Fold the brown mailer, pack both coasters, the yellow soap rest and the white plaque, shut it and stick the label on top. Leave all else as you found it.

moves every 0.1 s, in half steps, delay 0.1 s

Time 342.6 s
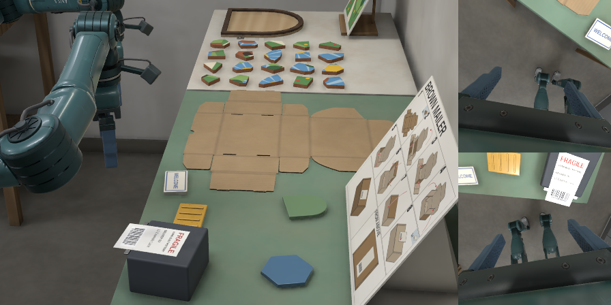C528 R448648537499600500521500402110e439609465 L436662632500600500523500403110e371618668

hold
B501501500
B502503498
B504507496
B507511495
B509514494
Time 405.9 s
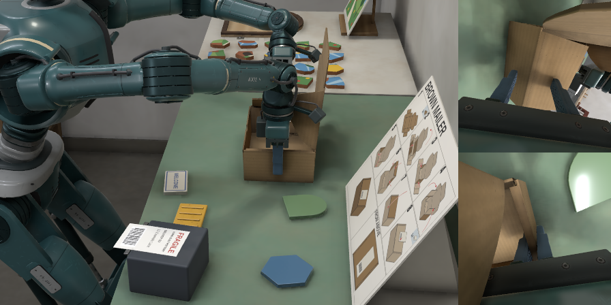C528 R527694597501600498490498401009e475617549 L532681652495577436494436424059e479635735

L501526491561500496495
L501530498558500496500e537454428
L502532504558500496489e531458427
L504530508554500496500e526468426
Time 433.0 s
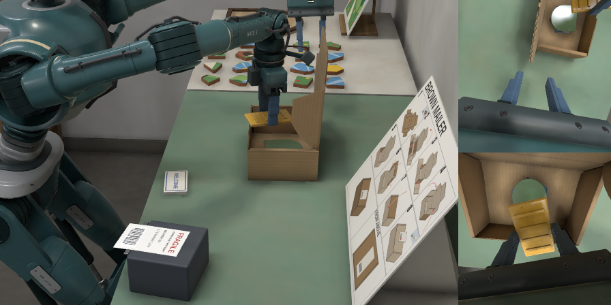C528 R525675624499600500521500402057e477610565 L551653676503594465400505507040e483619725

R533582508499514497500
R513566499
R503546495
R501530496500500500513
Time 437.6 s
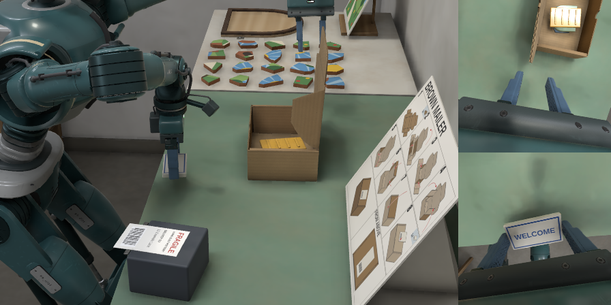C528 R471686595500600500503500400089e455605526 L551653676503594465400505507040e483619725

R502480501e493484503
R500494500
hold
hold
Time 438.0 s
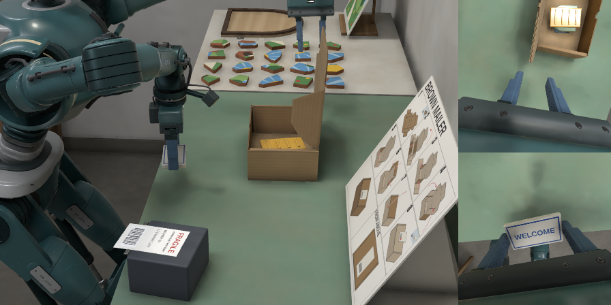C528 R471683595500600500503500400089e455603526 L551653676502594465400505507040e483619725

R502478501
R510456507498500499500
R545456530
R584466558500500500500
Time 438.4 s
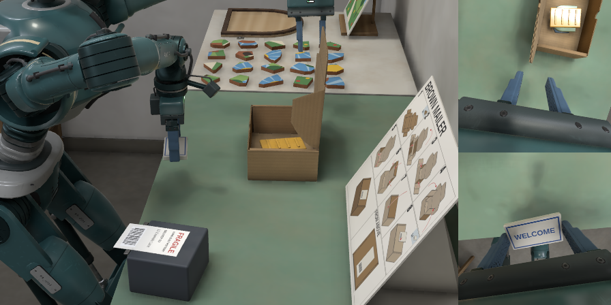C528 R476676597500600499503499400089e455601529 L551653676503594466400505507040e483619725

R604482574
R609492577e560504589
R613498575e555510593
R617500570501500498500e550522593
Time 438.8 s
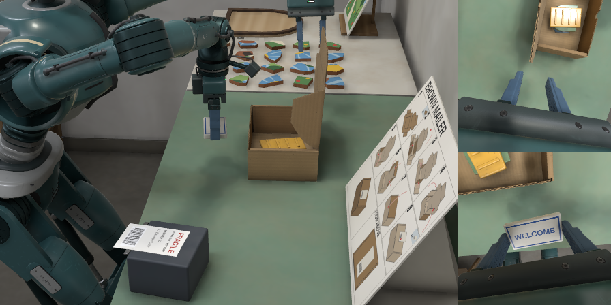C528 R499673613499600499503499400089e468601548 L551653676503594466400505507040e483619725

R621500564e546532592
R622506552e539538595
R614530539501500498500e532550587
R595556524e527560574
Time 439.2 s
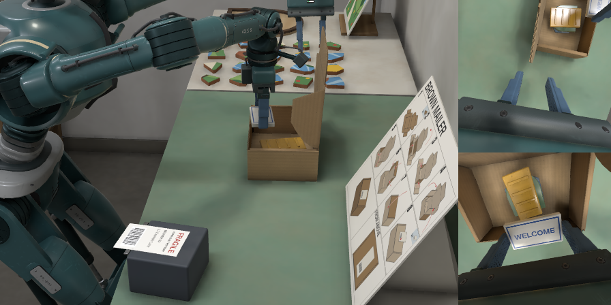C528 R525676624499600500503500400089e477610568 L551654676503594466400505507040e483619725

R556568510
R522568500
R504552498
R500532500500500500513
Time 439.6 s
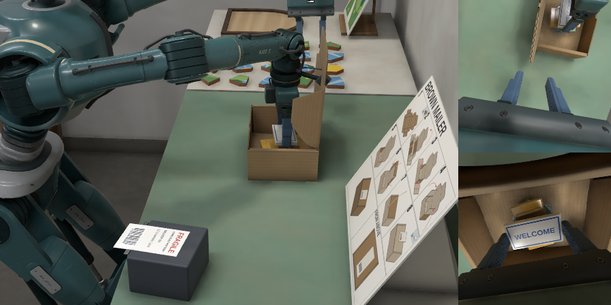C528 R532689626500600500503500400089e480620574 L551653676503594465400505507040e483619725

R500514500
hold
hold
R500498500
R500480500
